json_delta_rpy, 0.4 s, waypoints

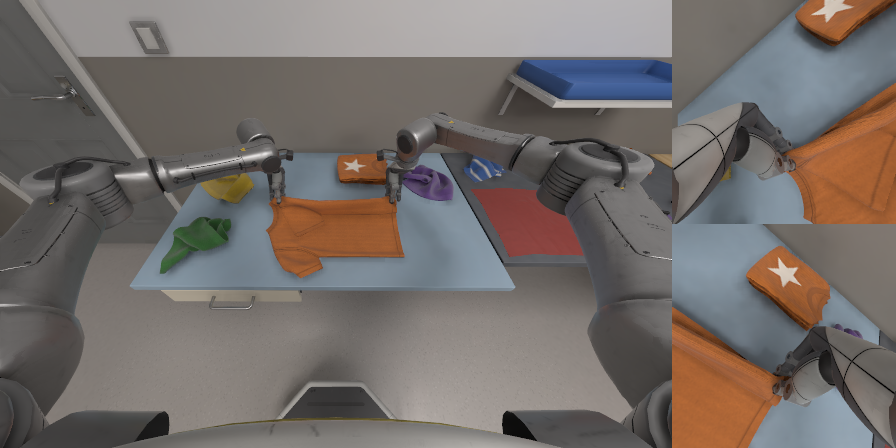R 713 -190 827, -36 0 -93, 93 -1 -36, 0, tips 17 39 134, 26 53 135, 7 53 136, -11 51 132. L 714 193 828, -36 1 -93, -93 0 36, 0, tips 16 -38 135, 25 -54 136, 9 -55 135, -11 -52 132. Base. Head 0 48. Camera 136 0 1342, 67 0 -75, 0 -100 0

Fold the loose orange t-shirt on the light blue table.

{"right": {"position": {"x": 40.0, "y": 0.0, "z": -25.0}, "rotation": {"roll": 0.5, "pitch": 0.0, "yaw": 0.4}, "thumb": {"thumb_x": 6.0, "thumb_y": 41.7, "thumb_z": -21.3}, "index": {"index_x": -8.5, "index_y": -24.3, "index_z": -12.8}, "middle": {"middle_x": -1.9, "middle_y": -14.2, "middle_z": -8.2}, "ring": {"ring_x": 0.0, "ring_y": 0.7, "ring_z": 0.0}}, "left": {"position": {"x": 40.0, "y": 0.0, "z": -30.0}, "rotation": {"roll": -0.5, "pitch": 0.0, "yaw": 0.1}, "thumb": {"thumb_x": 6.8, "thumb_y": -45.3, "thumb_z": -24.0}, "index": {"index_x": -6.7, "index_y": 23.7, "index_z": -11.9}, "middle": {"middle_x": -3.8, "middle_y": 12.2, "middle_z": -6.8}, "ring": {"ring_x": 0.0, "ring_y": -0.6, "ring_z": -0.1}}, "base": {"forward": -0.1, "left": -0.3, "turn_left": 0.0}}
